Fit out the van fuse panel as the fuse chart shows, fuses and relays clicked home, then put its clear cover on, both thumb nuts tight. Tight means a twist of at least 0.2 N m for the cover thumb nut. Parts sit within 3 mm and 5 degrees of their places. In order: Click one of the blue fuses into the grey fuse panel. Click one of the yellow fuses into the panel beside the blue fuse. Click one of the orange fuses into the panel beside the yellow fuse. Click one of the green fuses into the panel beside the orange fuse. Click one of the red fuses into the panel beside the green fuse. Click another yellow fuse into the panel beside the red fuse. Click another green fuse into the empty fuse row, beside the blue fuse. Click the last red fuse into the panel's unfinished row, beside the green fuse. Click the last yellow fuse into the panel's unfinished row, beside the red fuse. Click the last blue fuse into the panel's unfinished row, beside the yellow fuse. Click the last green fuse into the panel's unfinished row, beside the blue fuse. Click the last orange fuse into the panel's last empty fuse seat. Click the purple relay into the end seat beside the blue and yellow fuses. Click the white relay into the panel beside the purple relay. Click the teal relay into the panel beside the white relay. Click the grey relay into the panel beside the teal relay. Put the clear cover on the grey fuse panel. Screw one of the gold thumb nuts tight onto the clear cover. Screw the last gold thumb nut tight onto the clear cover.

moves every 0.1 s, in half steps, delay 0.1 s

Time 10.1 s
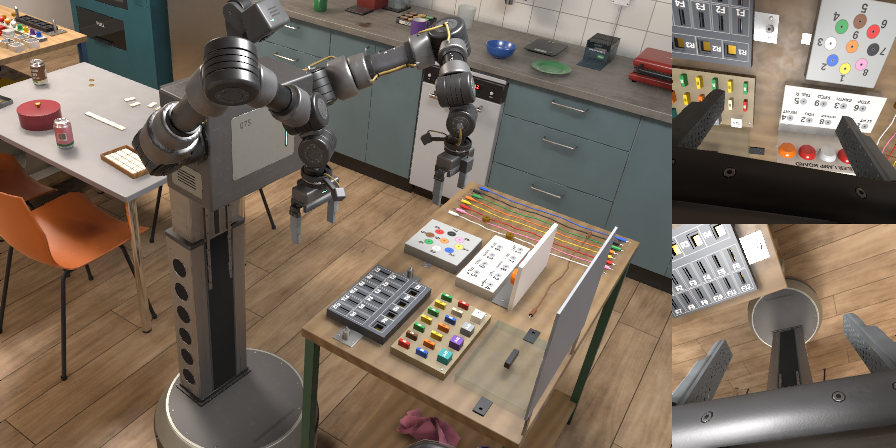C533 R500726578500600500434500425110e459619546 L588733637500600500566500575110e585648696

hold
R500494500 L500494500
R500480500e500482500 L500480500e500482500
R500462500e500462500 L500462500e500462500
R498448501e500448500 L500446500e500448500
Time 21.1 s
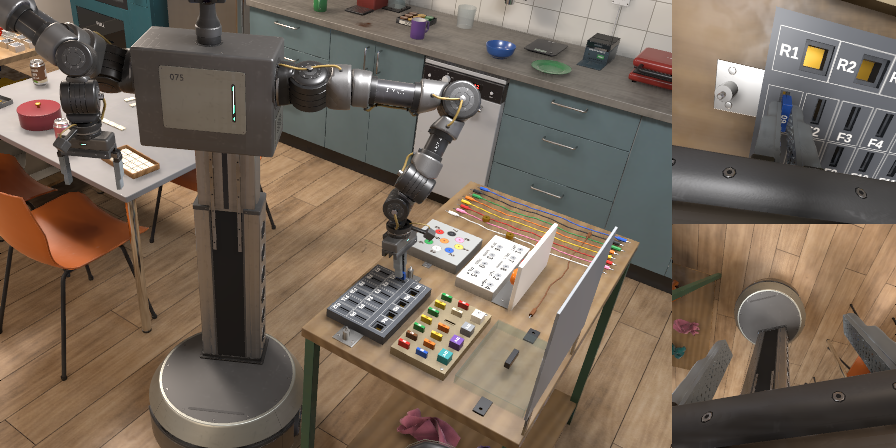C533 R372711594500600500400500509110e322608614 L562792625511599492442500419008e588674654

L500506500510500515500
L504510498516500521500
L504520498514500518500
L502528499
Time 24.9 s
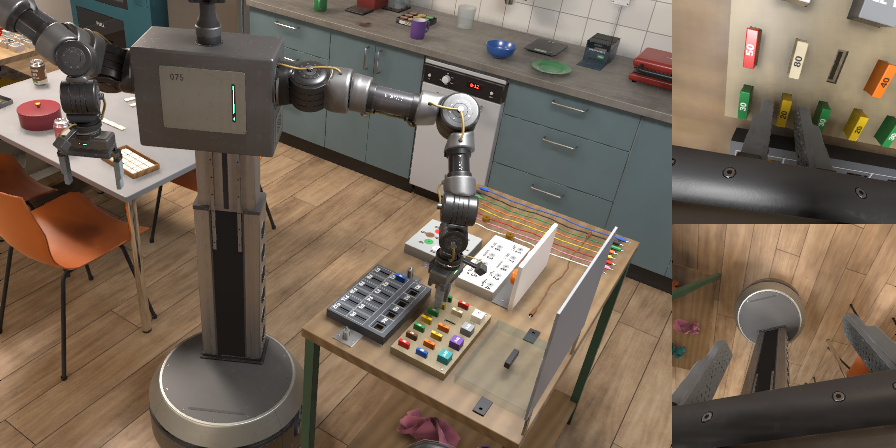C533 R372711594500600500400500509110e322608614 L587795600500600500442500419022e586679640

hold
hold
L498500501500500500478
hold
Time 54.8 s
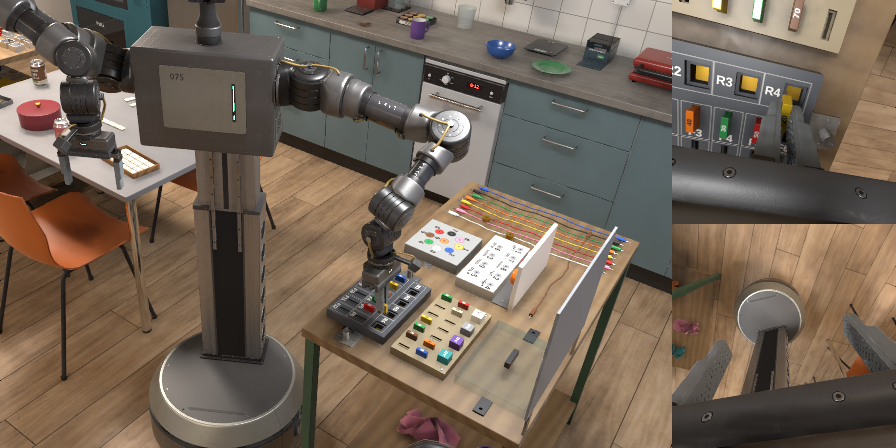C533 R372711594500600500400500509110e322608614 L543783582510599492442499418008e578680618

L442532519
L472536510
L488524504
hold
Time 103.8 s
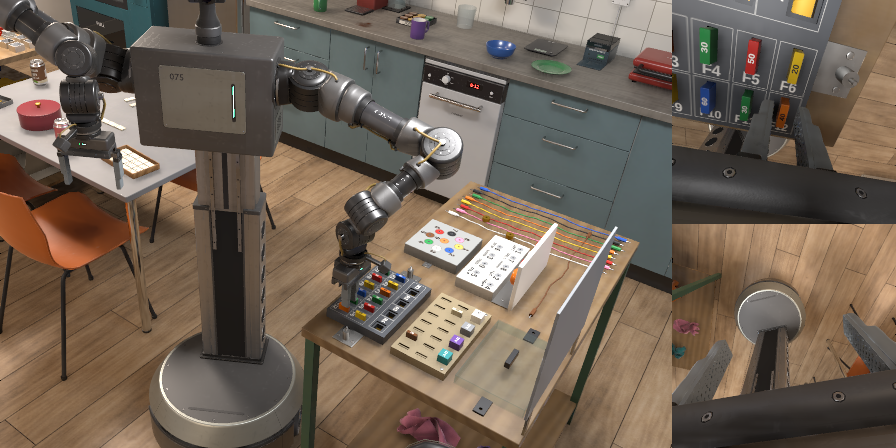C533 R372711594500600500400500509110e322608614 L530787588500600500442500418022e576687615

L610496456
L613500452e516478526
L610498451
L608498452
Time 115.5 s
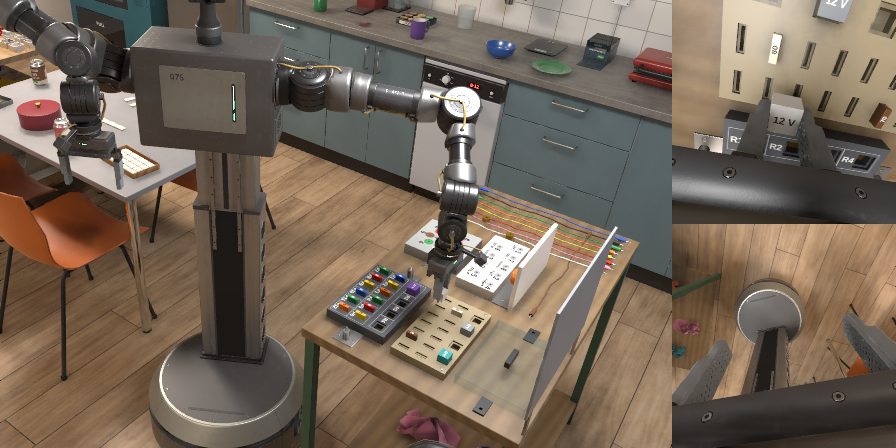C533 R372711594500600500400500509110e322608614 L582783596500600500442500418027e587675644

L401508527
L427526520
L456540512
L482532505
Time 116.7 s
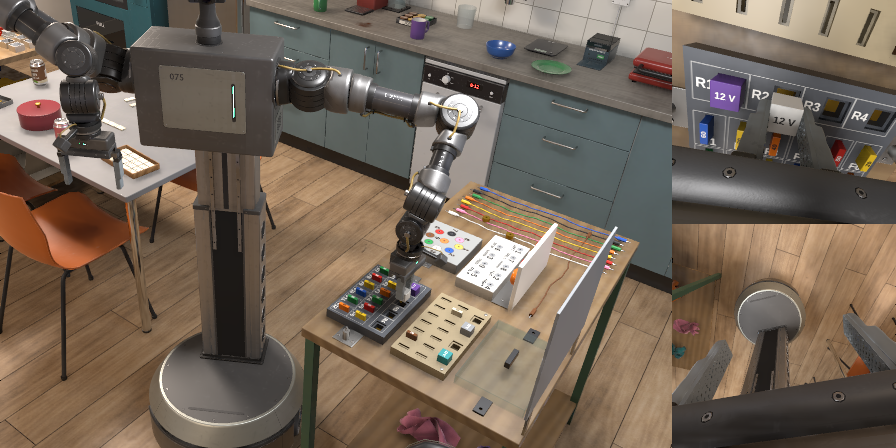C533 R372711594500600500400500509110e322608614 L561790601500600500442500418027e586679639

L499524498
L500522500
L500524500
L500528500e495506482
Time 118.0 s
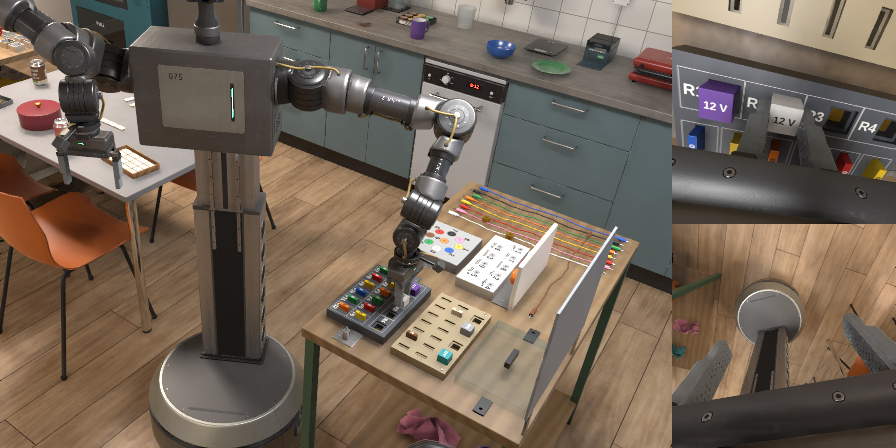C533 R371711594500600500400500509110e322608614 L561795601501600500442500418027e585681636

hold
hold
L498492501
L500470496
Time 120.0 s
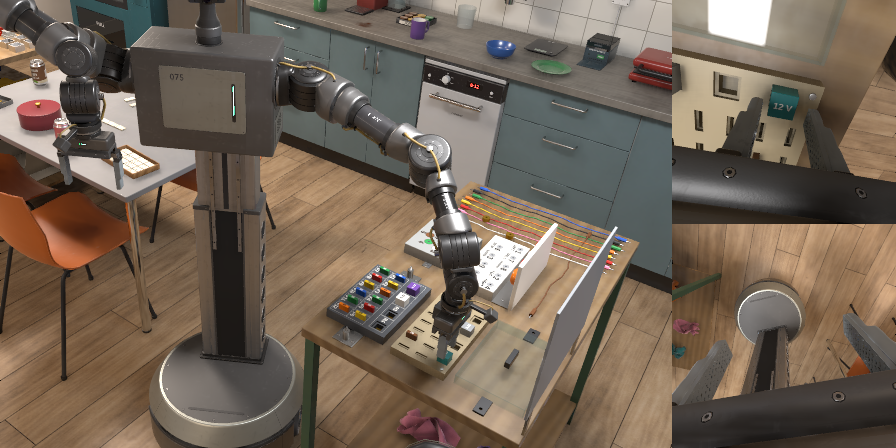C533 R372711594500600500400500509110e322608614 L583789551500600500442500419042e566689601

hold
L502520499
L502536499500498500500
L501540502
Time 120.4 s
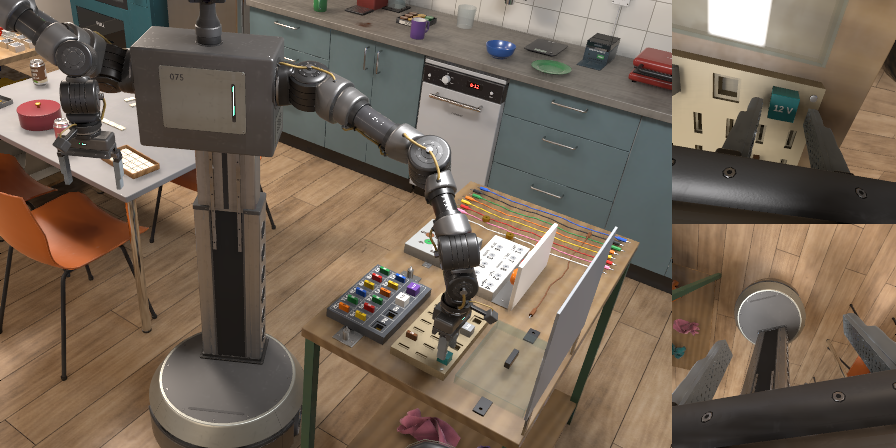C533 R372711594500600500400500509110e322608614 L583793551500600500442500419042e564691600

L500528500
hold
hold
L500500500
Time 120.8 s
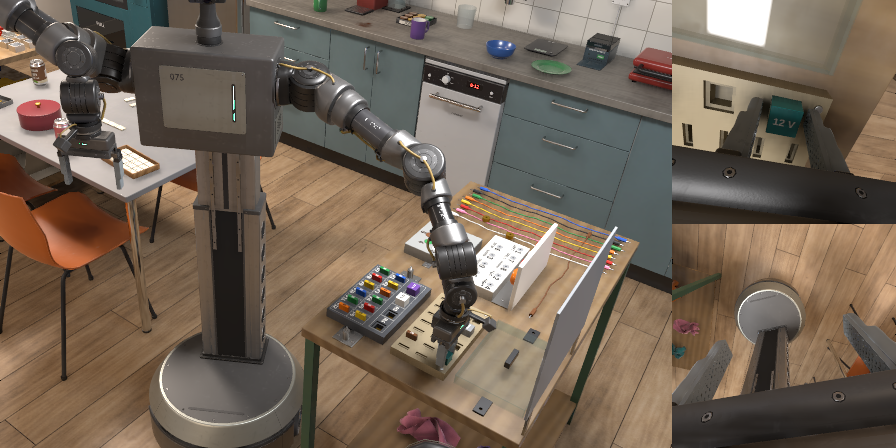C533 R372711594500600500400500509110e322608614 L583796551500600500442500418042e563694599

L500500500500500500460
L498500501500500500460
L498500501500500500460
L500500500500500500468
hold
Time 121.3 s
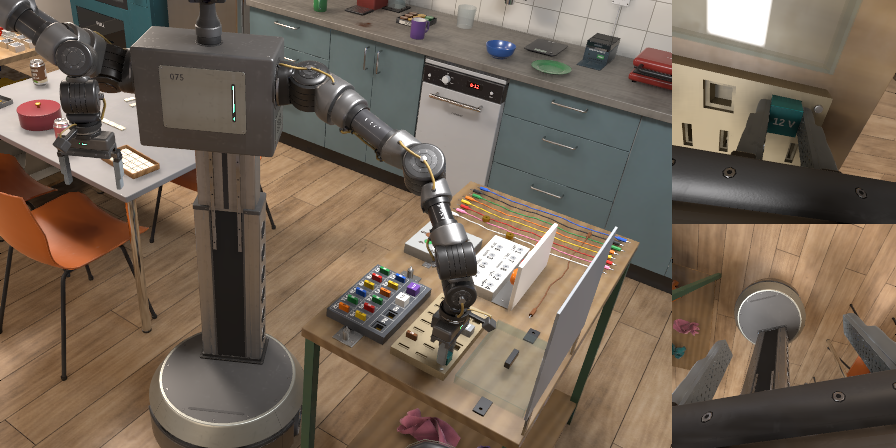C533 R372711594500600500400500509110e322608614 L583796551500600500442500418027e563694599

hold
L500484500
L500454500e521460509
L488434515
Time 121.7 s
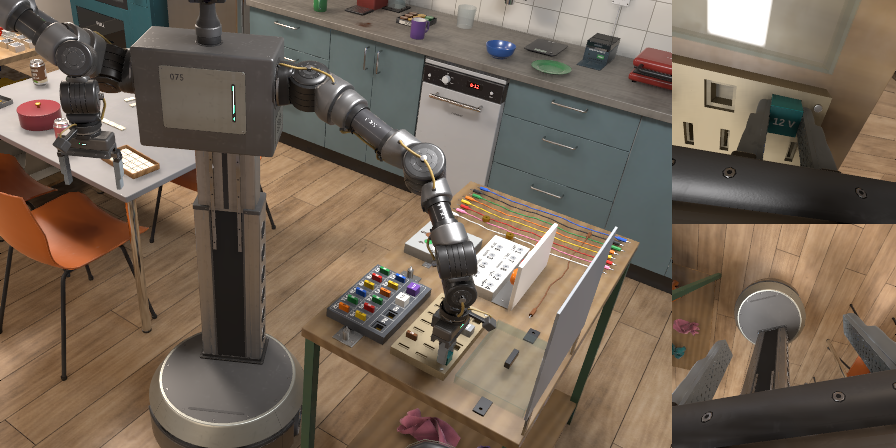C533 R372711594500600500400500509110e322608614 L583795551500600500442500418027e563693599

L467432545
L444450575
L433474592
L426492600
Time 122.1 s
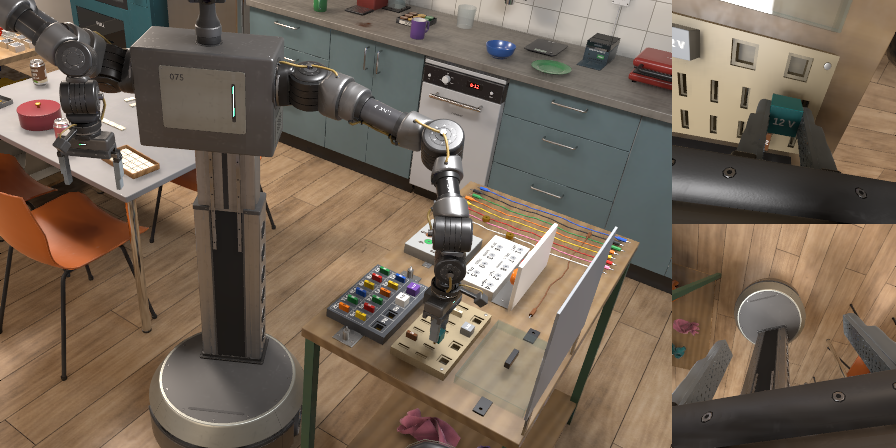C533 R372711594500600500400500509110e322608614 L576784560501600500442500418027e573683610

L422500602
L422502600
L422504600
L433518587
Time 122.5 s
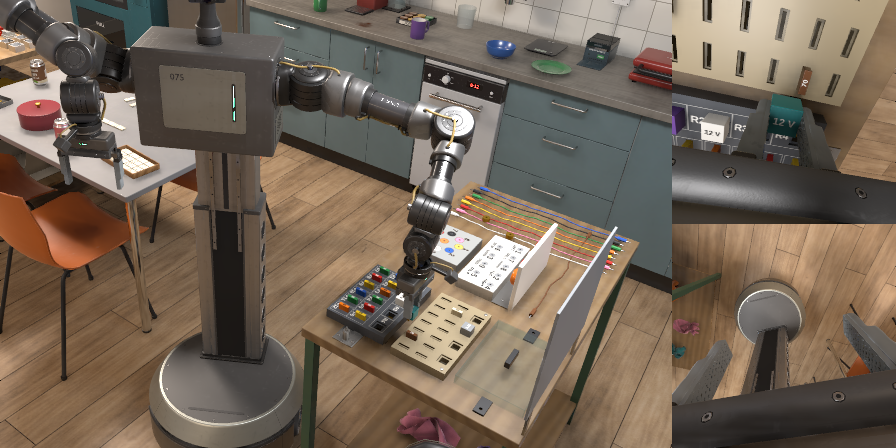C533 R372711594500600500400500509110e322608614 L559784581501600500442500418027e582680626

L455536560
L475540534
L490526512
hold
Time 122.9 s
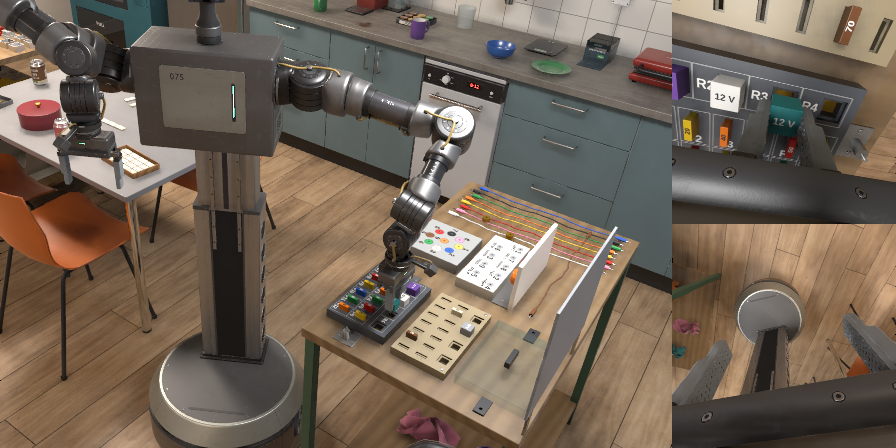C533 R372711594500600500400500509110e322608614 L553789589500600500442500418027e582682628

hold
hold
hold
hold
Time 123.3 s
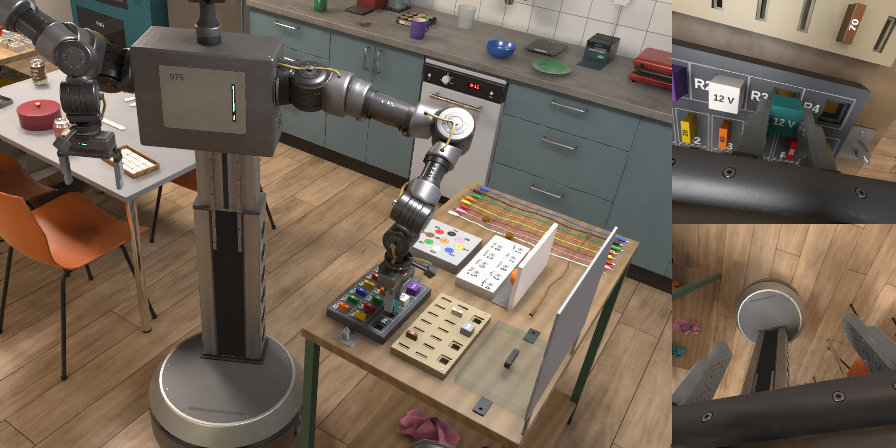C533 R372711594500600500400500509110e322608614 L553790589500600500442500418027e582682628

L499508498
L499516498
L498524501
L498524501
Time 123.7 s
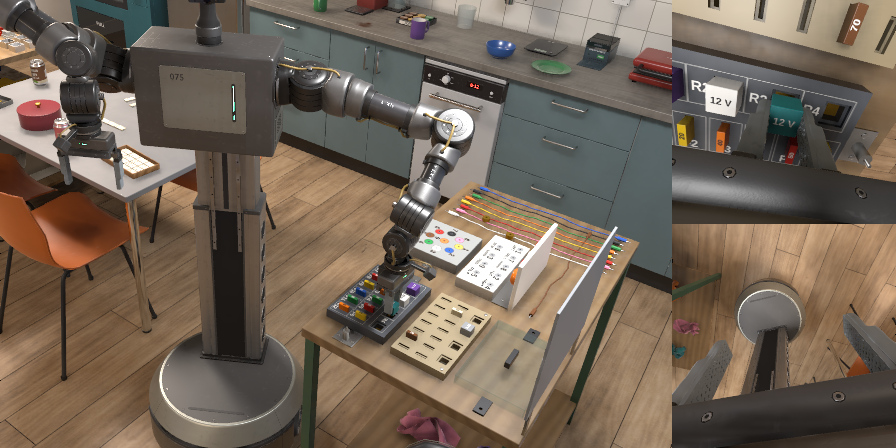C533 R372711594500600500400500509110e322608614 L553792589500600500442500418027e581684627

L500522500
L500522500
L500526500
L500530500
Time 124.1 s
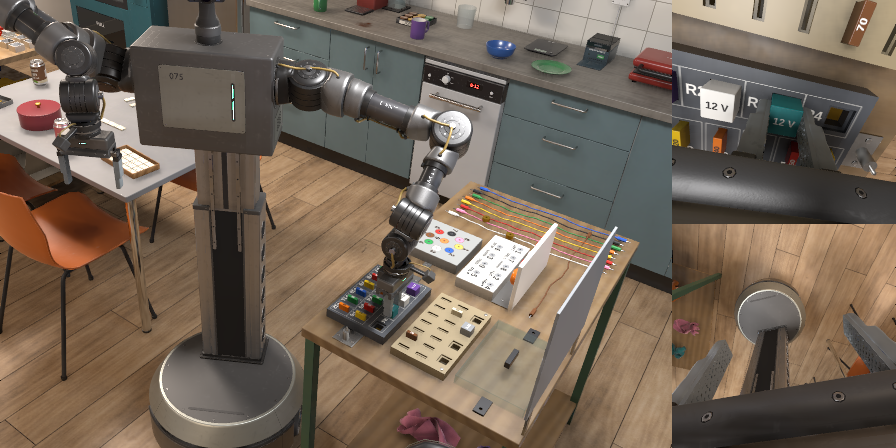C533 R371711595500600500400500509110e322608614 L553794589500600500442500418027e581684626

L500530500
hold
hold
L500514500
L500506500500502500515
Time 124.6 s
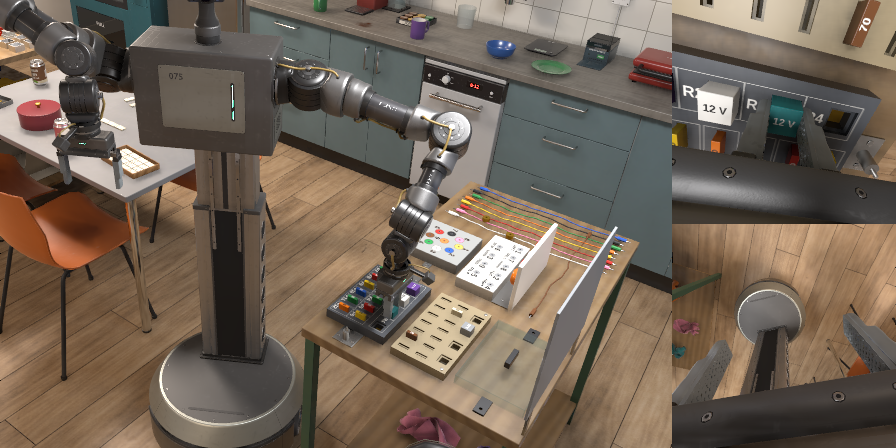C533 R371711595500600500400500509110e322608614 L553795589500600500442500418027e581685626

L500504500
hold
hold
L498492501
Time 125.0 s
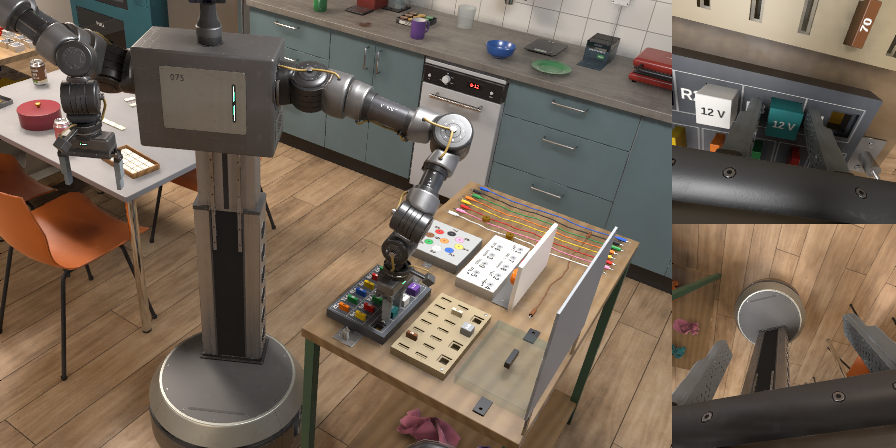C533 R372711594500600500400500509110e322608614 L553796589500600500442500419042e581685626

L502472499
L512450496
L545452487
L578468477
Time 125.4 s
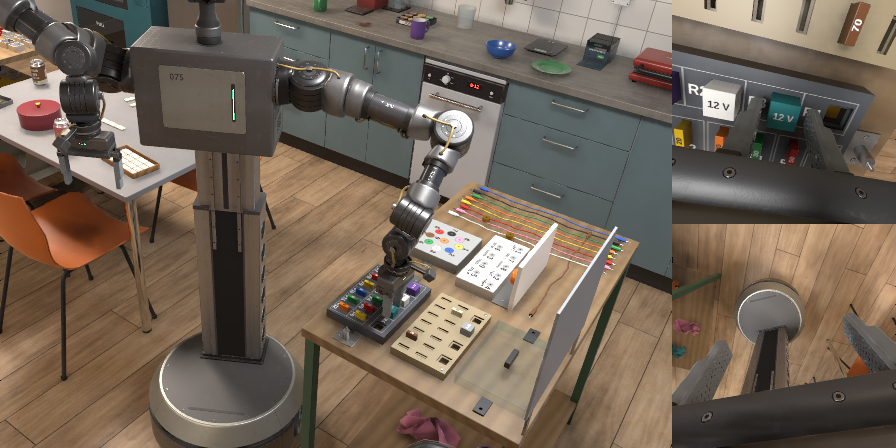C533 R372711594500600500400500509110e322608614 L554791589500600500442500419042e582683628

L602486471
L609494467e503490505
L612498468e499492494
L611500466
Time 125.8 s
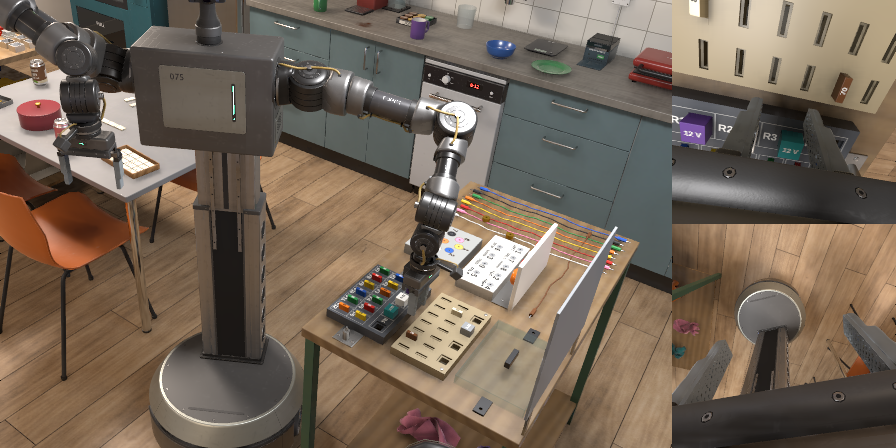C533 R372711594500600500400500509110e322608614 L573787583500600500442500419042e583680631

L610500469
L607502471
L589512476
L565520482
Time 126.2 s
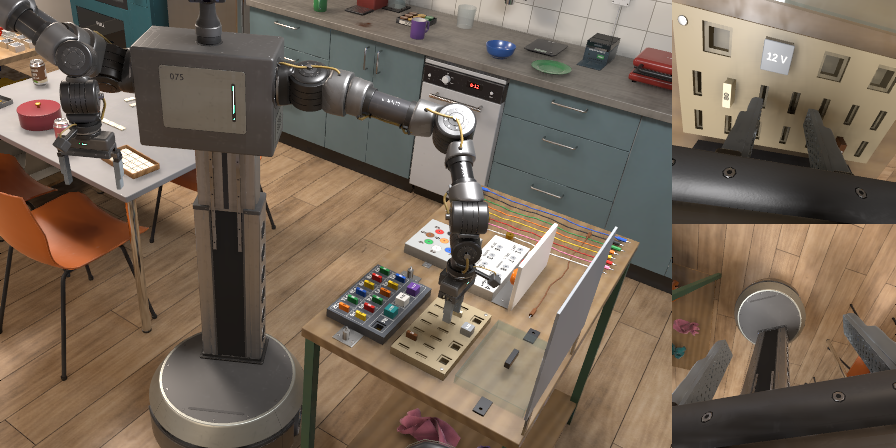C533 R372711594500600500400500509110e322608614 L594787578500600500442500419042e581682625

L535518489
hold
hold
hold
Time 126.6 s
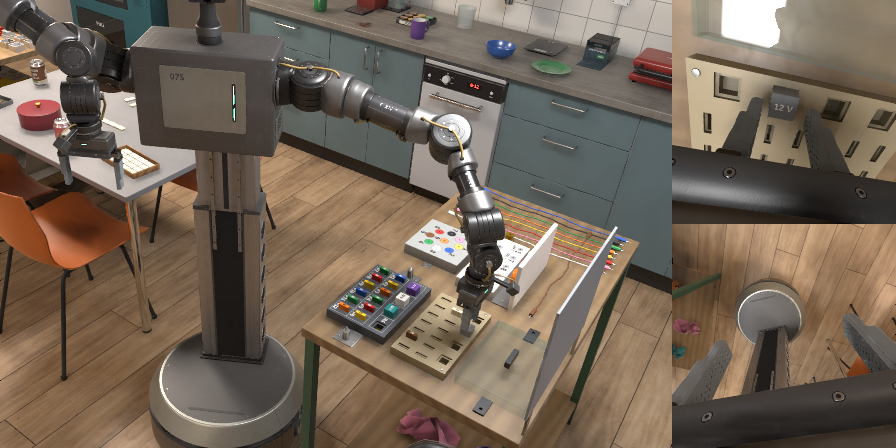C533 R372711594500600500400500509110e322608614 L601790576500600500442500419042e579684622

hold
L500518500500498500500
L501536502
L501540502
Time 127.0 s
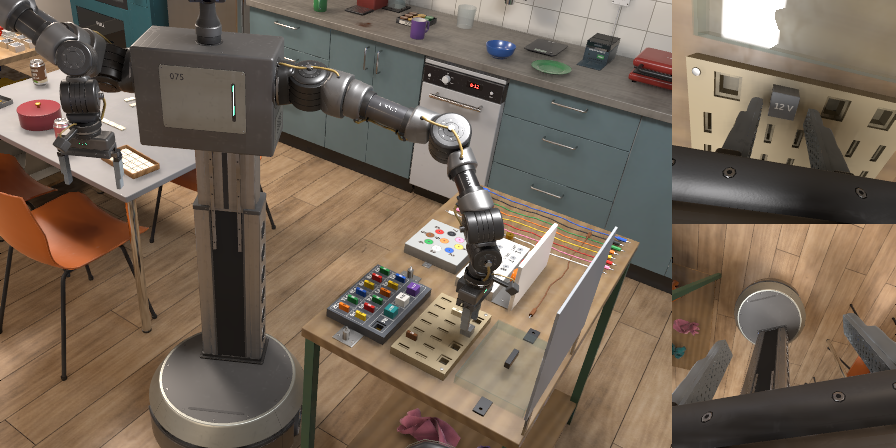C533 R372711594500600500400500509110e322608614 L601790576500600500442500419042e579684622

L500528500
hold
L498504501
hold
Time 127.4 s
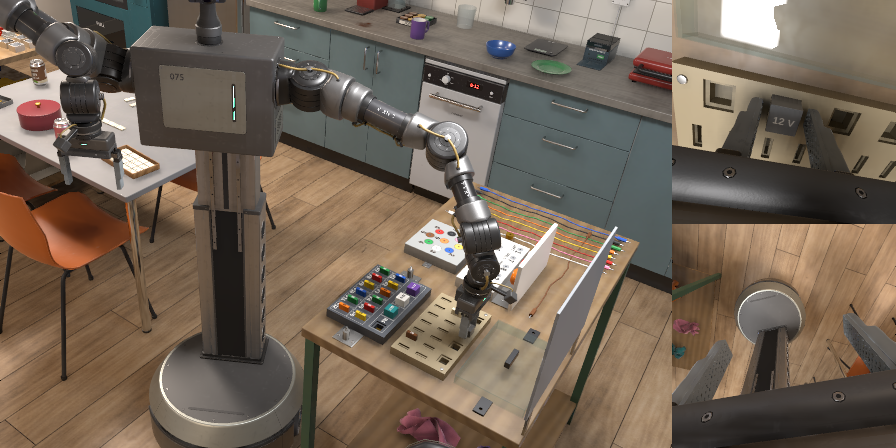C533 R372711594500600500400500509110e322608614 L601796576500600500442500418042e578688619

L501500502500500500460
L500500500500500500460
L500500500500500500460
L500500500500500500462
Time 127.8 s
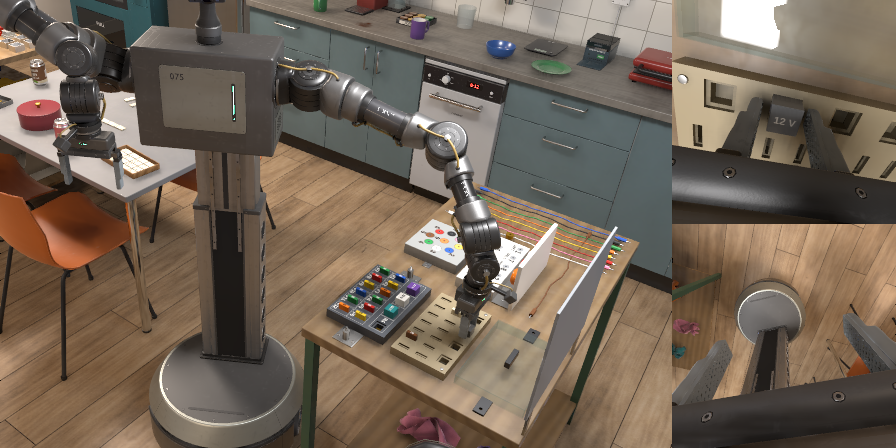C533 R372711594500600500400500509110e322608614 L601796576500600500442500418038e578688620

hold
hold
L498484501
L500456500
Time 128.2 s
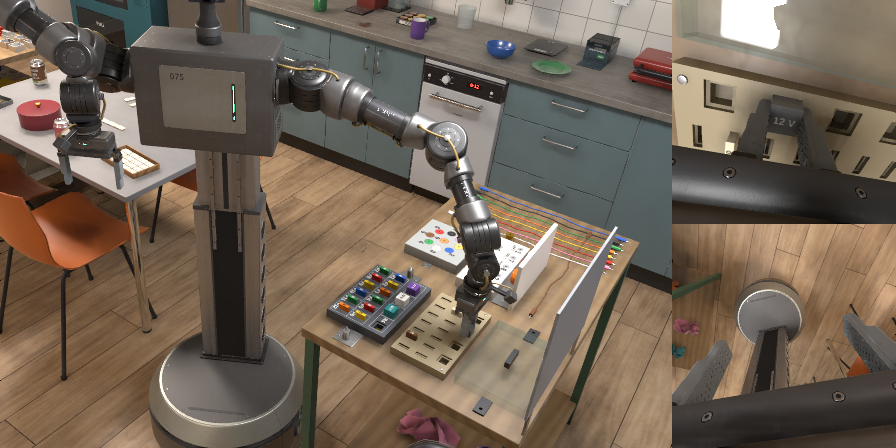C533 R372711594500600500400500509110e322608614 L601796576500600500442500418027e578688620

L484436499
L454432502
L419448504
L395472503
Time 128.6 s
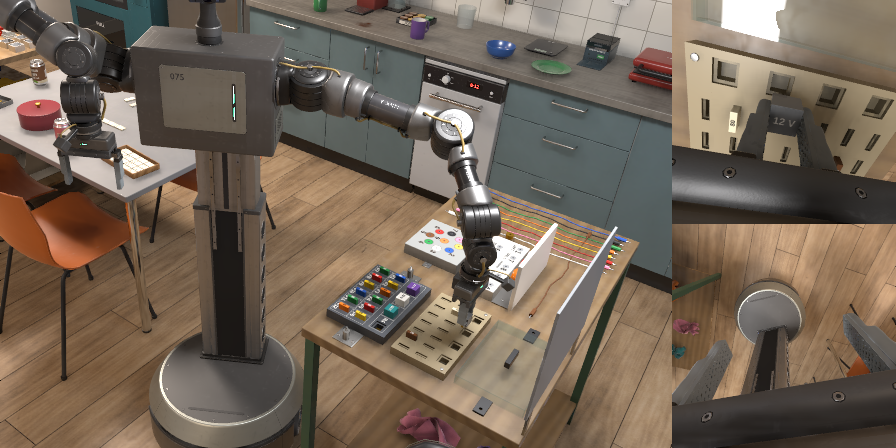C533 R372711594500600500400500509110e322608614 L596785576500600500442500418027e581682624

L385492504
L382500503e498496492
L380500504e494496485
L380500504
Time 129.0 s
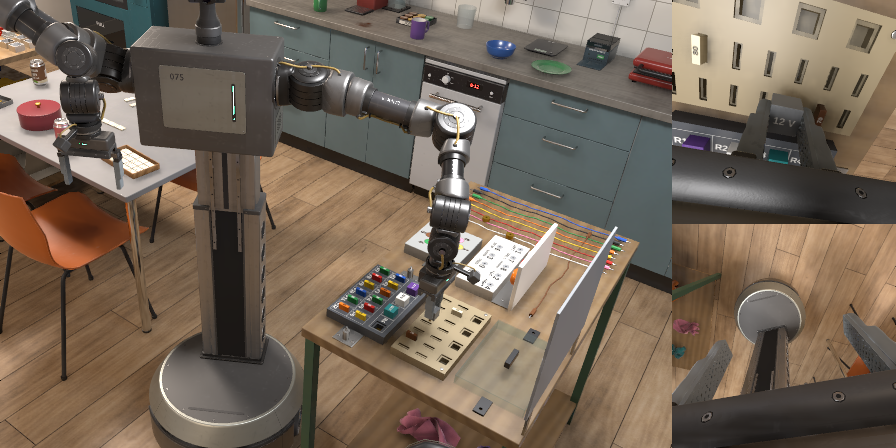C533 R372711594500600500400500509110e322608614 L574783576501600500442500418027e582680627

L379502507
L381504506
L400516503
L431534502
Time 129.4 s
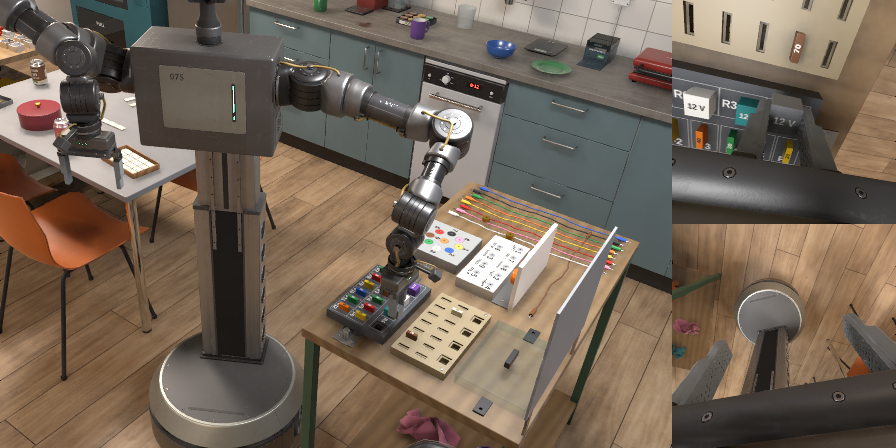C533 R372711594500600500400500509110e322608614 L549784577500600500442500418027e578682619

L465540503
L488526502
hold
hold
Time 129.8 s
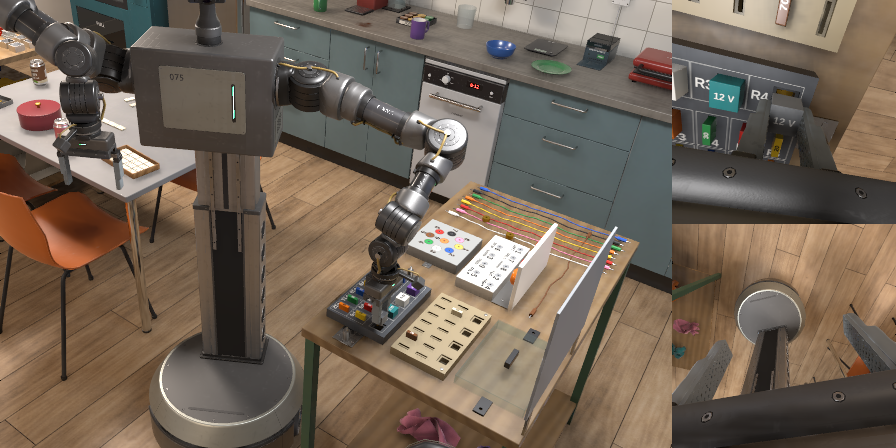C533 R372711594500600500400500509110e322608614 L544790577500600500442500418027e576685616

L500498500
hold
hold
hold
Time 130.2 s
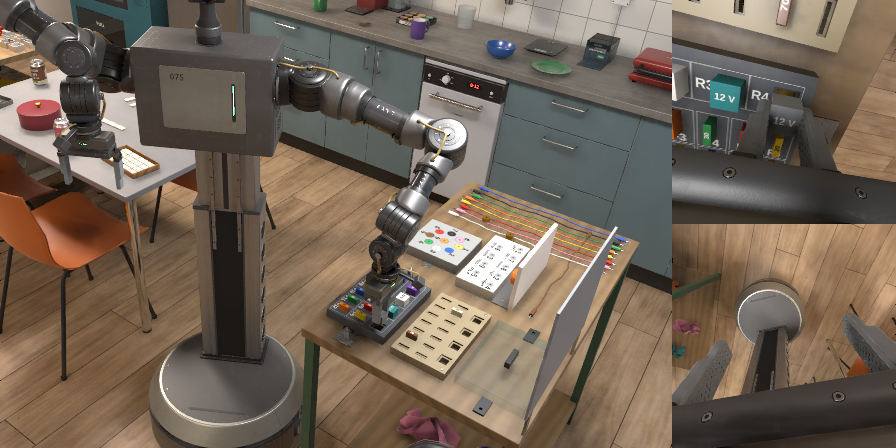C533 R372711594500600500400500509110e322608614 L544789577500600500442500418027e576685616

L501498497
hold
hold
hold
L498510501
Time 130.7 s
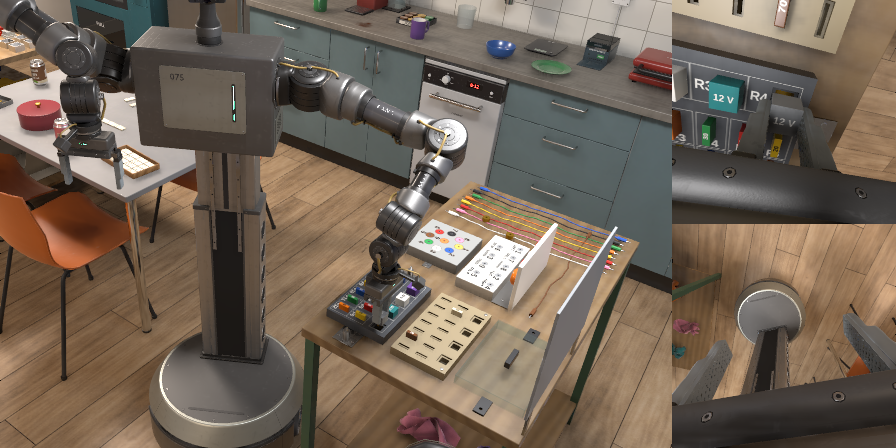C533 R372711594500600500400500509110e322608614 L545789577500600500442500418027e576685616

L497520504
L497528504
L499526503
L500524500
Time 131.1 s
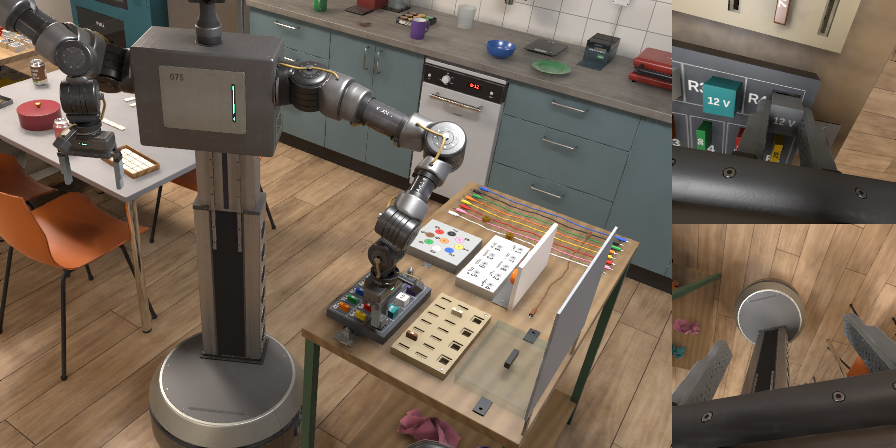C533 R372711594500600500400500509110e322608614 L544793577500600500442500418027e576687615

L498524501
L498528501
L500532500
L500532500
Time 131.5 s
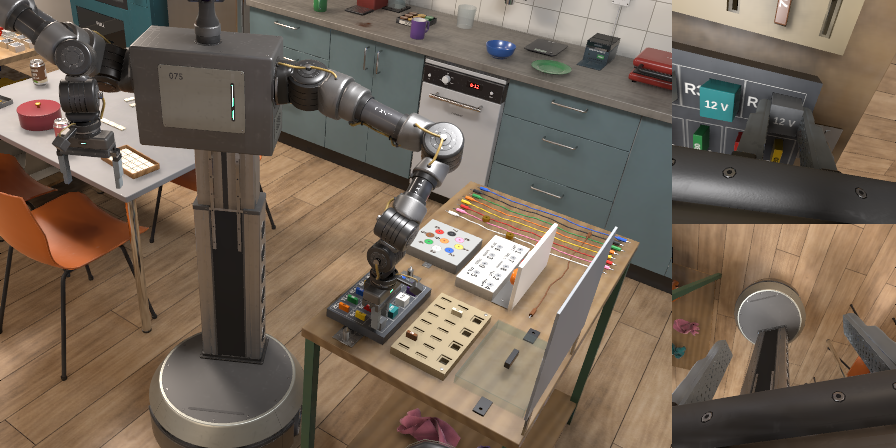C533 R371711595500600500400500509110e322608614 L544795577501600499443500418027e575688614

hold
hold
L498514501
L498506501501502502515
L498504501
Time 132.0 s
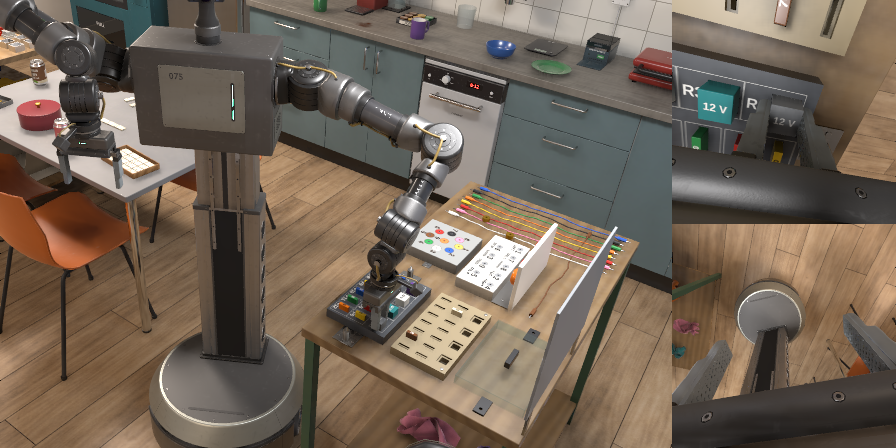C533 R371711595500600500400500509110e322608614 L544795577501600499442500418027e575688615

hold
hold
L498494501
L500472500
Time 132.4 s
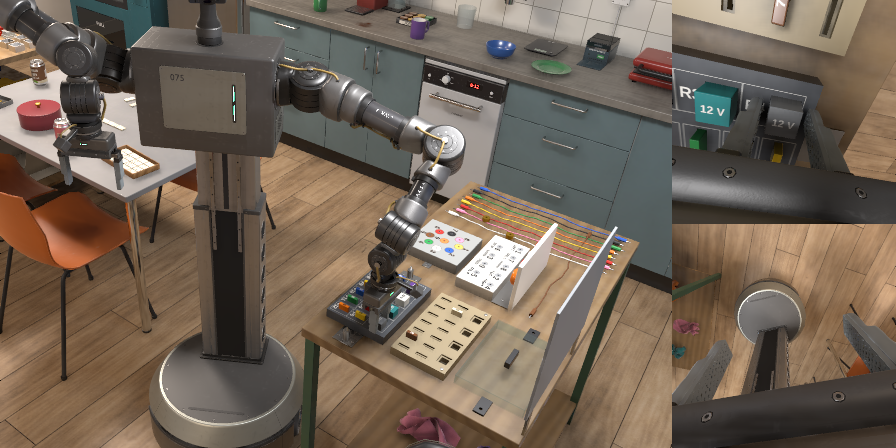C533 R372711594500600500400500509110e322608614 L544796577500600500442500419042e575688615

L502450499
L502432499e513462511
L500434500
L498454501
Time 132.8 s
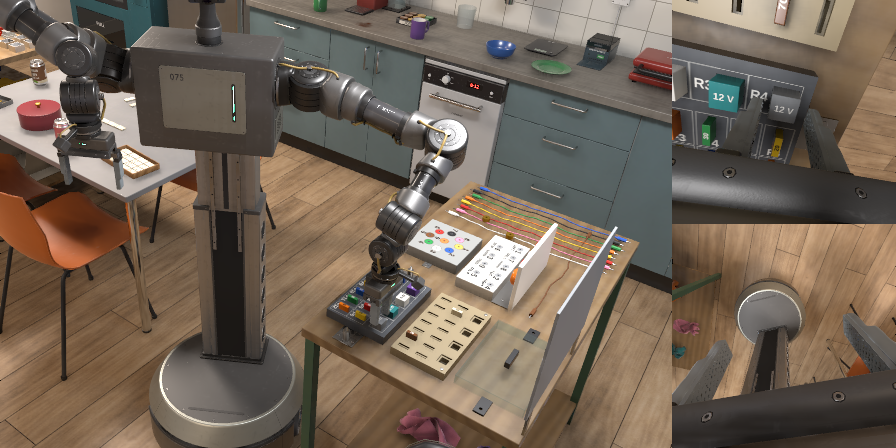C533 R372711594500600500400500509110e322608614 L544788577500600500442500419042e577684617

L499480503
L500496500502500499500
hold
hold
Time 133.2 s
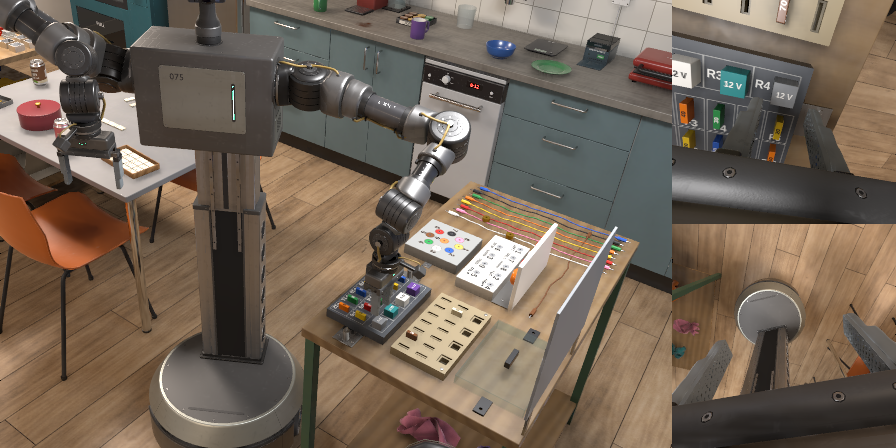C533 R372711594500600500400500509110e322608614 L544782577500600500442500419042e578681617

hold
hold
hold
L499502503
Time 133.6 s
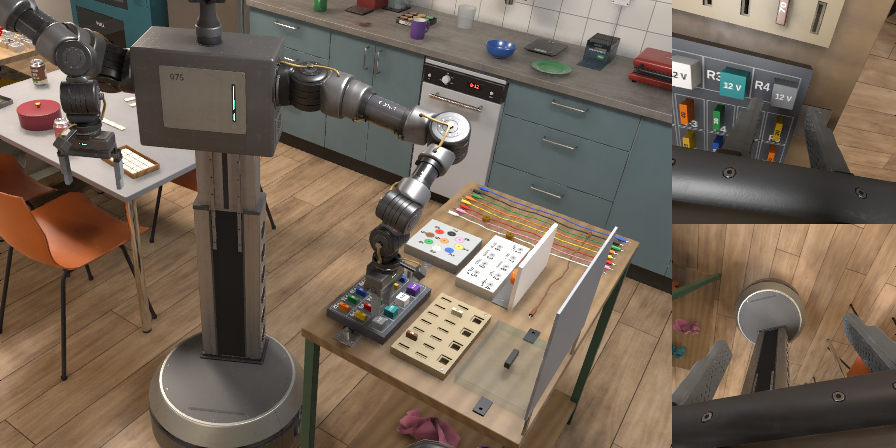C533 R372711594500600500400500509110e322608614 L544782577500600500442500419042e578681617

L499502503
hold
hold
hold
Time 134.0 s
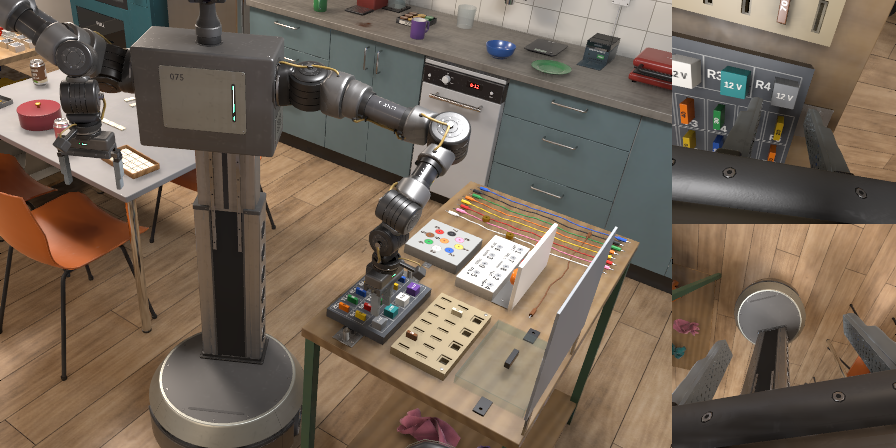C533 R372711594500600500400500509110e322608614 L544782578500600500442500419042e578681617

B500500502
B500500506
B500500513
B500500520
L501500502 B500500527
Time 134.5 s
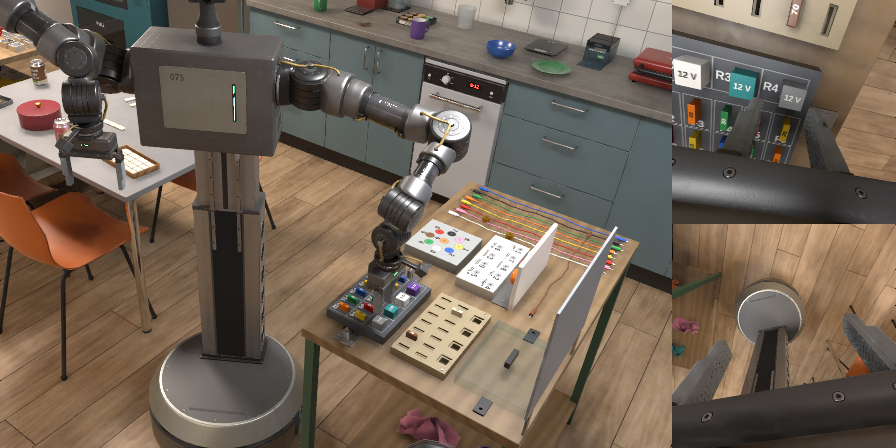C533 R374711593500600500400500507110e323608613 L546782580500600500444500417042e579681620

B500500533
R503500501 L502500504 B500500539
B500500546
R502500499 B500500551
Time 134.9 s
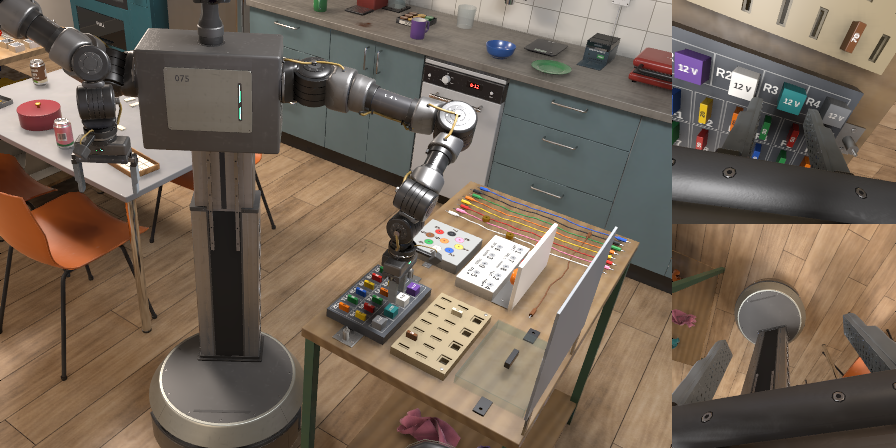C533 R385711587500600500400500495110e334608599 L558782595500600500454500411042e586681639

B500500557
B500500562
L501500502 B500500567
B500500571
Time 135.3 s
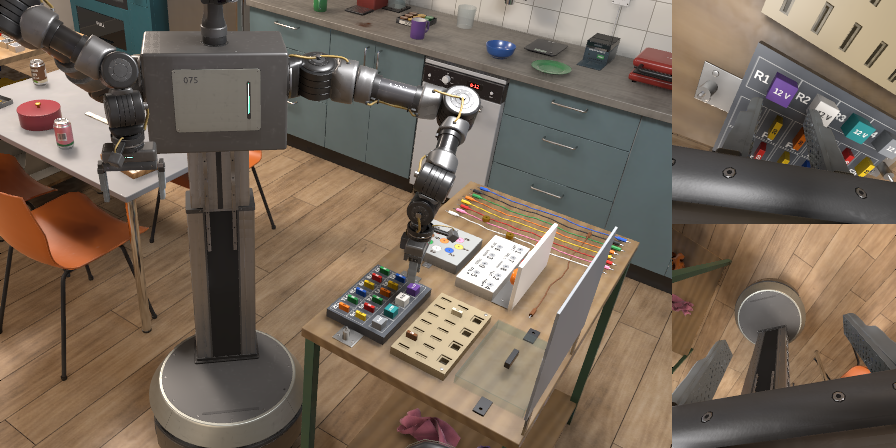C533 R404711580500600500403500477110e350608583 L572782620500600500471500404042e591681668

B500500574
B500500578
L501500502500498500500 B500500582
L501500502 B500500584
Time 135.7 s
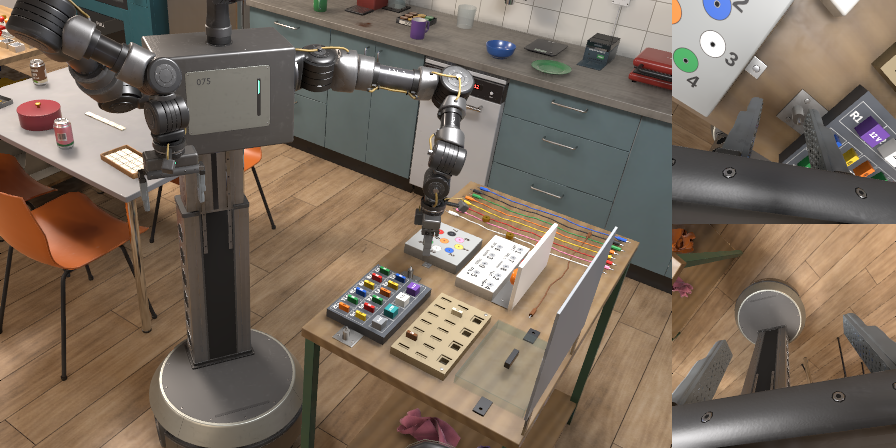C533 R424711577500600500409500459110e368608572 L582782649500600500490500401042e592681695

B500500585
R501498502 B500500586
B500500588
B500500589
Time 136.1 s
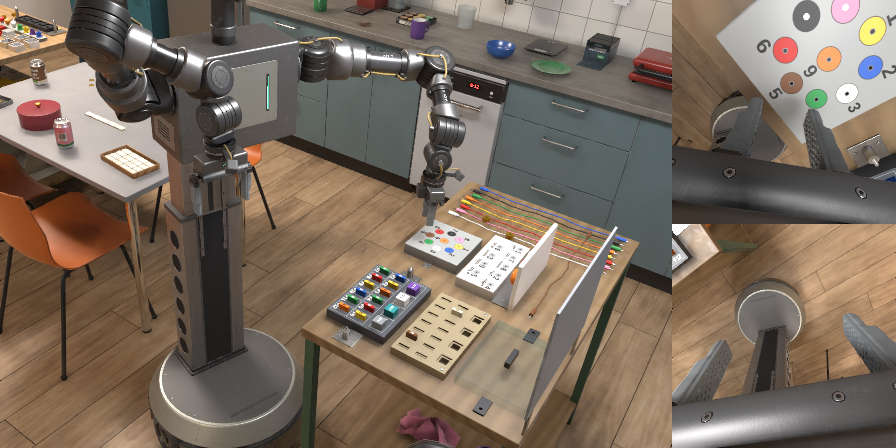C533 R455711579500600500424500435110e405608558 L586782692500600500519500402042e580681744

B500500589
B500500587
B500500586
B500500584
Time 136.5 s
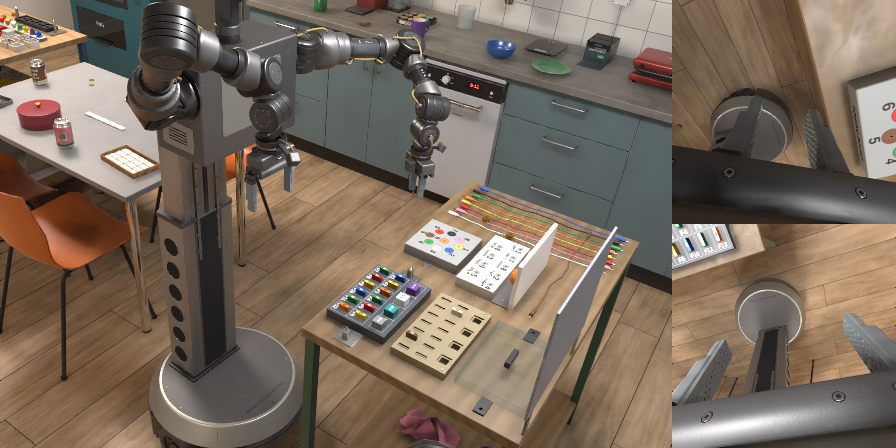C533 R477711587500600500441500420110e430608555 L580782727500600500540500408042e566681772

B500500582
B500500579
B500500575
B500500570
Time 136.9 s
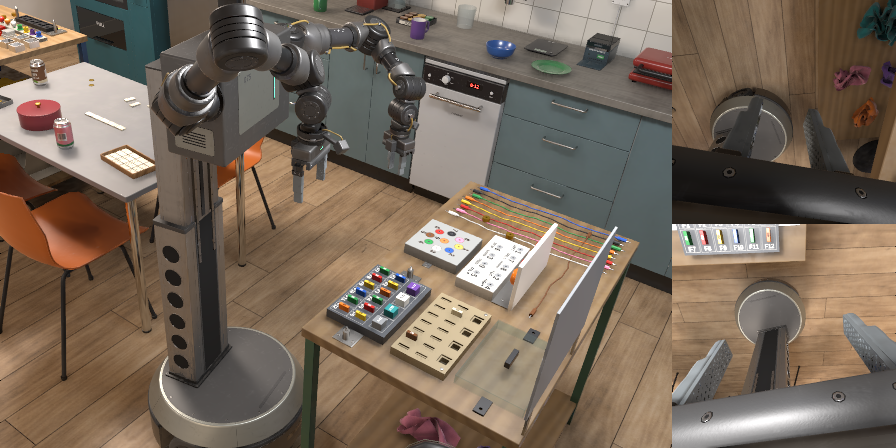C533 R501711603500600500464500407110e468608561 L563782764500600500563500422042e534681807

B500500567
L499498498 B500500562
B500500558
R499500498 B500500551
